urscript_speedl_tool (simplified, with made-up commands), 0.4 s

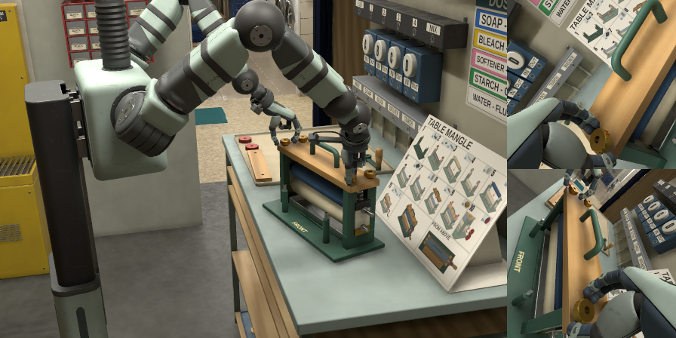R 205 545 1281, 0 100 0, 24 0 97, 36, tips 13 15 104, 20 64 105, 6 64 105, -8 34 55. L 68 545 1548, 3 100 2, -96 4 -28, 36, tips 13 -15 104, 20 -64 105, 6 -64 105, -9 -33 55. Base. Camera 1605, -1 38 93, 100 3 0

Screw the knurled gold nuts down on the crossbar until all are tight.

right: speedl(in_tool([0.000, -0.002, -0.001, -0.01, 0.00, -1.89]), a=5)
right: rq_move(140)
right: set_thumb([0.000, 0.000, 0.000])
right: set_index([0.000, 0.000, 0.000])
right: set_middle([0.000, 0.000, 0.000])
right: set_ring([0.000, 0.000, 0.000])
left: speedl(in_tool([0.003, 0.001, 0.000, -0.03, -0.06, -1.85]), a=5)
left: rq_move(142)
left: set_thumb([0.000, 0.000, 0.000])
left: set_index([0.000, 0.000, 0.000])
left: set_middle([0.000, 0.000, 0.000])
left: set_ring([0.000, 0.000, 0.000])
set_base([0.000, 0.000, 0.000])
